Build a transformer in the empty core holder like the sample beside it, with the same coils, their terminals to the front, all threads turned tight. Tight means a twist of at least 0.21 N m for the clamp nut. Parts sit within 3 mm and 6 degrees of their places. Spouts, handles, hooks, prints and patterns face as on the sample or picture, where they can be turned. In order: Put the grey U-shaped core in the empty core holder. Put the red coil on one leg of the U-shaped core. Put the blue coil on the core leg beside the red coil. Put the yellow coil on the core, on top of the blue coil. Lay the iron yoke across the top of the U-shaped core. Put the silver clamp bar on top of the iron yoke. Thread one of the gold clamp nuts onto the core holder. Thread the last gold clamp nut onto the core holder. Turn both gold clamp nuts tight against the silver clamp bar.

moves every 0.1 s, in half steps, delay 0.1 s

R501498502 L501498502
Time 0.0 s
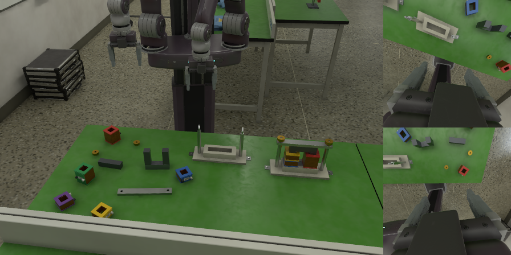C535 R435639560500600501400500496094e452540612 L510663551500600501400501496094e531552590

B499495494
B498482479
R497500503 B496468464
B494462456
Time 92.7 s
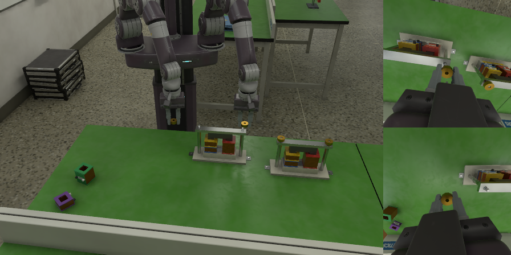C535 R483692535500600500600500507027e458581572 L553693528500600501599500484027e540580568

R596474498501472498500
R585482499499478498500
R568494498499486498500
R544506499
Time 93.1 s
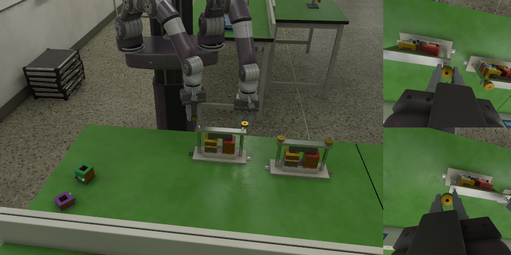C535 R502688534500600501597500525027e468583574 L553693528500600501599500484027e540580568

R521516502499498498500
R507516502
R499510502
R496506501
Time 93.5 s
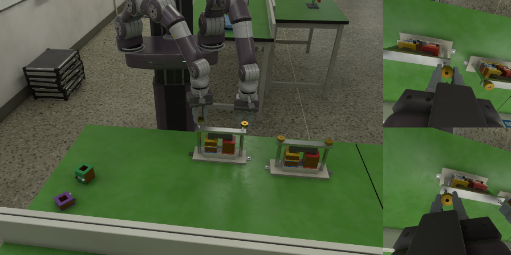C535 R507691534500600501596500527027e472588573 L553693528500600501599500484027e540580568

R498504501
hold
hold
hold
R497498503
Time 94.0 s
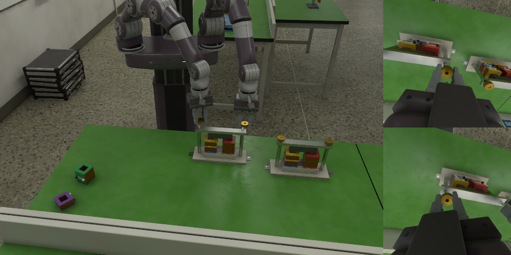C535 R507692534500600501596499527027e473589573 L553693528500600501599500484027e540580568

hold
R497498503
R495498504
hold
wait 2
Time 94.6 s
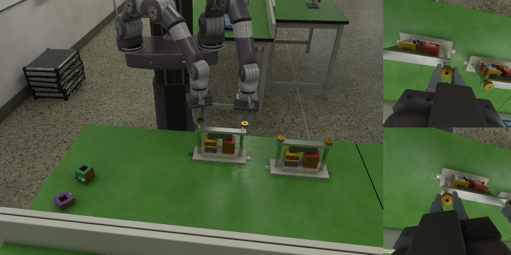C535 R506692534500600501596499527027e472588573 L553693528500600501599500484027e540580568

R494500502 L491500505498500501500
R492504500501500502500 L486502508
R494506500 L490504507
R496506501 L495504506
R499506502 L499504502
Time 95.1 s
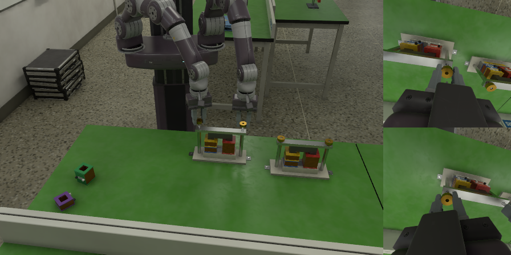C535 R506693534499600501596500527027e472589573 L551694529500600501599500484027e539580569

R499506502 L499504502
R499506502 L498506501
R497508503 L496508501
R497508503 L497508503
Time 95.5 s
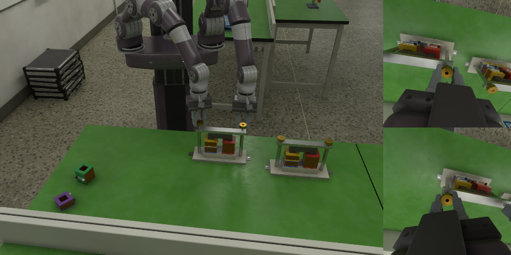C535 R506695534499600501596500527027e473591572 L551696529500600501599500484027e540581568

R496508501 L499508502
R498508501 L499506502
R496506501 L499504502
R496500501498500501500
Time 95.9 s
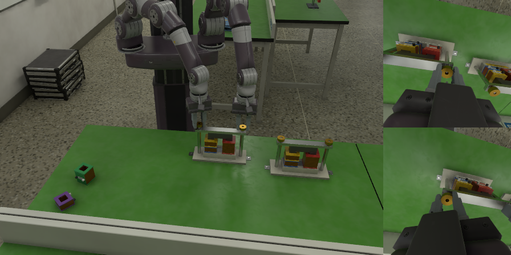C535 R506698534500600501596500527027e473592572 L551698529500600501599500484027e540583567

hold
hold
R496500501498544501500 L499500502500544500500
R496500501498588501500 L499500502500590500500
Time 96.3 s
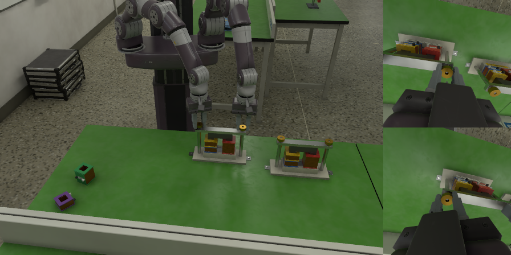C535 R506698534500600501596500527027e473592572 L551698529500600501599500484027e540583567

R497500503500604500500 L499500502499604498500
R495500504500606500500 L499500502499606498500
R497500503501606502500 L498500501500608500500
R497500503501606502500 L498500501500606500500
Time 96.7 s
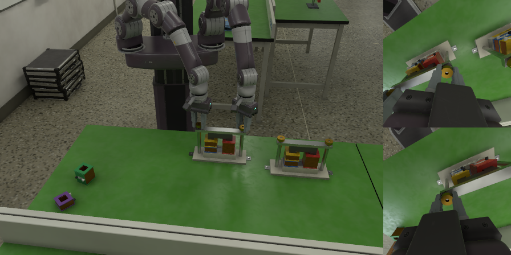C535 R506698534500600501590500456027e473592572 L552698529500600500563501422027e540583567

R497500503500606500500 L498500501499604498500
R497500503500606500500 L498500501499606498500
R497500503501604502500 L498500501499606498500
R497500505500606500500 L498500501500606500500
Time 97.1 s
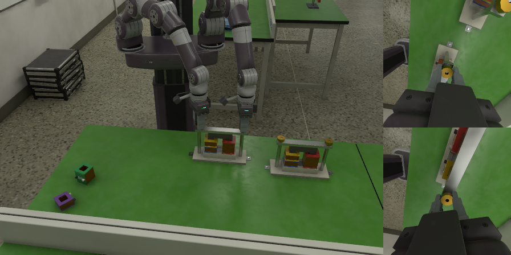C535 R506698534500600500530500405027e473592572 L552698529500600501488501401027e540583567

R497500505500606500500 L498500501500606500500
R499500504500604500500 L498500501499604498500
R499500504500606500500 L496500501499606498500
R499500502500606500500 L496500501499606498500
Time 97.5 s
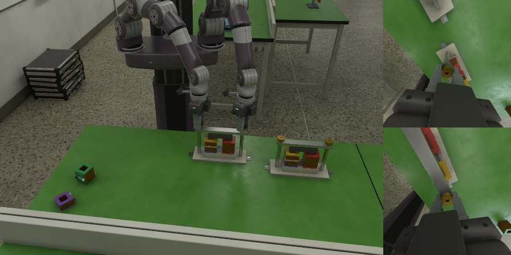C535 R506698534499600500453500412027e473592572 L552698528500600501420500440027e540583567

R499500502500606500500 L496500501500606500500
R499500502500606500500 L496500501500606500500
R499500502500604500500 L496500501499604498500
R499500502500604500500 L497500503499606498500
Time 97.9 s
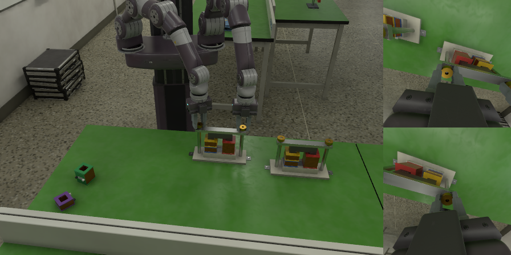C535 R506698534499600500404499473027e474592572 L551698528500600501401499515027e540583567

R499500502500604500500 L497500503500606500500
R498500501500604500500 L497500503500604500500
R498500501500606500500 L497500503498604499500
R498500501500606500500 L497500503499604498500
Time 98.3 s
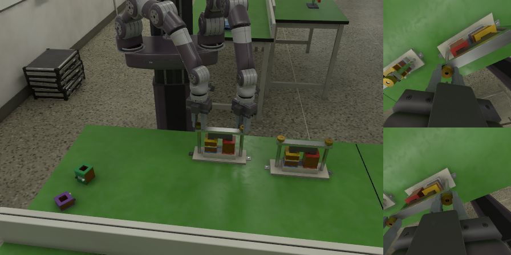C535 R506698534499600501413499550027e474592572 L551698528500600501443499582027e540583567

R498500501500606500500 L497500503499606498500
R498500501500606500500 L497500503500606500500
R498500501500604500500 L499500502500606500500
R498500501500604500500 L499500502499604498500
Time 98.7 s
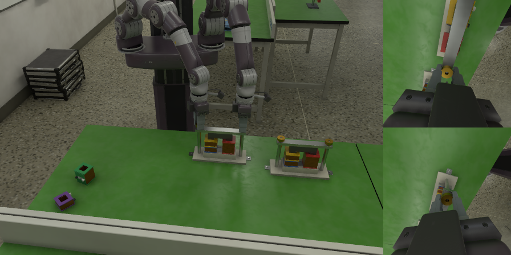C535 R506698534499600501476499597027e474592572 L551698529500600501519499598027e540583567

R496500501500606500500 L499500502499606498500
R496500501500598500500 L499500502500598500500
R496500501500562500500 L499500502500562500500
hold
